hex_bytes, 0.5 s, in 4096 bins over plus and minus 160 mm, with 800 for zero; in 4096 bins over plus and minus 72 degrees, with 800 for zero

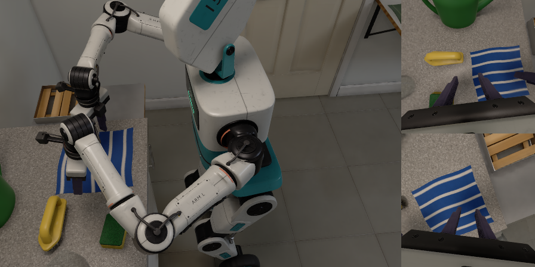R -353 942 761, -7 100 4, 43 -1 90, 42. L -362 900 551, -26 96 5, -10 -8 99, 62. Base. Camera 1021, -1 78 63, 100 1 0

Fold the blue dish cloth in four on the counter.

30358B79281582E55EABDB3EA1A934832831801AC3800800800
